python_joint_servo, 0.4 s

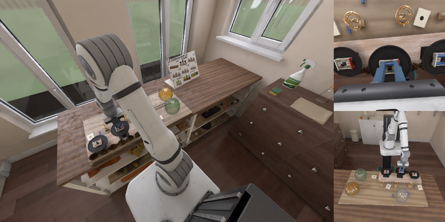R joints -9 29 117 0 34 18, 520 76 158, 1 0 -100, -14 -99 0, 20. Torso joints 543. Base. Head -40 49. Camera -17 100 791, 50 -42 -76, -64 -77 0
arm.servo_j([-0.163, 0.499, 2.046, -0.001, 0.587, 0.306])
arm.gripper.move(0.020)
torso.move(0.543)
base.move(0.000, 0.000, 0.000)
head.move(-0.698, 0.856)

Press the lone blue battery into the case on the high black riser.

arm.servo_j([-0.163, 0.515, 2.047, -0.001, 0.570, 0.306])
